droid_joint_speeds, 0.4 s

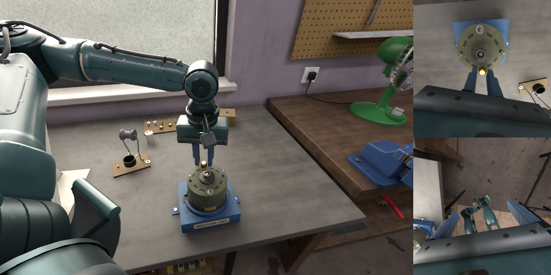R joints 109 65 -84 122 -71 105 -98, 351 -261 233, 1 0 -100, -37 -93 0, 110. L joints 122 59 -119 122 102 -80 87, 378 241 138, 1 0 -100, -48 88 -1, 21. Torso joints 382. Base. Camera 102 48 473, 66 44 -61, 55 -83 0

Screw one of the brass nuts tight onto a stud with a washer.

[0.00, 0.00, 0.00, 0.00, 0.00, 0.00, 0.00, 0.00, 0.07, -0.04, -0.09, -0.01, 0.03, 0.03, 2.13, 0.81, -0.001, 0.000, 0.000, 0.000]
